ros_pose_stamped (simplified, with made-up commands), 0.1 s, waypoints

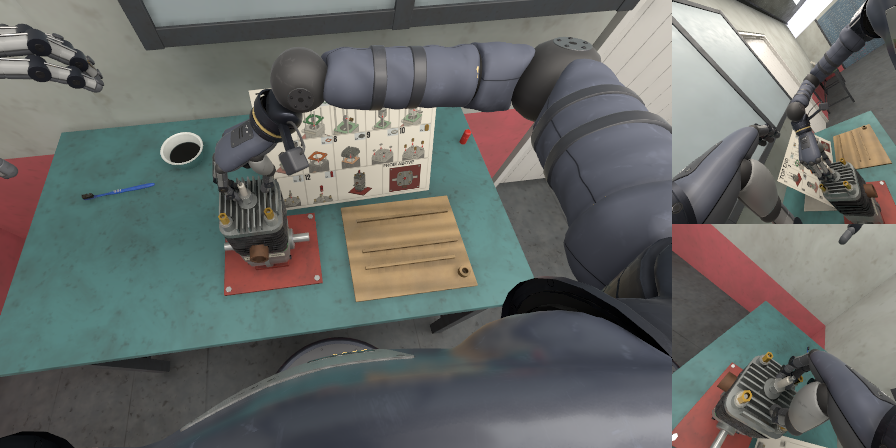R 442 41 267, 1 0 -100, 14 99 0, 32, tips 15 25 124, 25 75 126, 7 69 126, -10 41 65, -21 39 60. L 418 203 482, 12 -41 -90, -23 87 -43, 96, tips 15 23 117, 21 -116 117, 4 -117 119, -12 -118 115, -28 -114 94. Base. Head -16 63. Camera 109 -15 730, 44 -12 -89, -27 -96 0
right_pose: {position: {x: 0.4423, y: 0.0412, z: 0.2668}, orientation: {x: 0.068, y: 0.998, z: 0.002, w: 0.003}}
right_gripper: {position: 0.0319}
right_thumb: {thumb_x: 0.0152, thumb_y: 0.0252, thumb_z: 0.1241}
right_index: {index_x: 0.0251, index_y: 0.0751, index_z: 0.1265}
right_middle: {middle_x: 0.0065, middle_y: 0.0692, middle_z: 0.1256}
right_ring: {ring_x: -0.0098, ring_y: 0.0412, ring_z: 0.0650}
right_little: {little_x: -0.0214, little_y: 0.0389, little_z: 0.0595}
left_pose: {position: {x: 0.4183, y: 0.2026, z: 0.4816}, orientation: {x: -0.127, y: 0.967, z: -0.217, w: 0.031}}
left_gripper: {position: 0.0960}
left_thumb: {thumb_x: 0.0152, thumb_y: 0.0233, thumb_z: 0.1170}
left_index: {index_x: 0.0209, index_y: -0.1162, index_z: 0.1175}
left_middle: {middle_x: 0.0040, middle_y: -0.1173, middle_z: 0.1186}
left_ring: {ring_x: -0.0120, ring_y: -0.1177, ring_z: 0.1146}
left_little: {little_x: -0.0280, little_y: -0.1144, little_z: 0.0945}
base: {forward: 0.0000, left: 0.0000, turn_left: 0.000}
head: {pan: -0.277, tilt: 1.102}

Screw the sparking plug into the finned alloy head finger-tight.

right_pose: {position: {x: 0.4553, y: 0.0591, z: 0.2656}, orientation: {x: 0.070, y: 0.998, z: 0.000, w: 0.004}}
right_gripper: {position: 0.0278}
right_thumb: {thumb_x: 0.0150, thumb_y: 0.0257, thumb_z: 0.1241}
right_index: {index_x: 0.0231, index_y: 0.0649, index_z: 0.1245}
right_middle: {middle_x: 0.0055, middle_y: 0.0683, middle_z: 0.1253}
right_ring: {ring_x: -0.0099, ring_y: 0.0407, ring_z: 0.0654}
right_little: {little_x: -0.0208, little_y: 0.0395, little_z: 0.0597}
left_pose: {position: {x: 0.4203, y: 0.2012, z: 0.4808}, orientation: {x: -0.135, y: 0.966, z: -0.216, w: 0.033}}
left_thumb: {thumb_x: 0.0157, thumb_y: 0.0232, thumb_z: 0.1169}
left_middle: {middle_x: 0.0040, middle_y: -0.1182, middle_z: 0.1190}
left_little: {little_x: -0.0286, little_y: -0.1148, little_z: 0.0945}
base: {forward: -0.0001, left: 0.0000, turn_left: 0.000}
head: {pan: -0.294, tilt: 1.102}
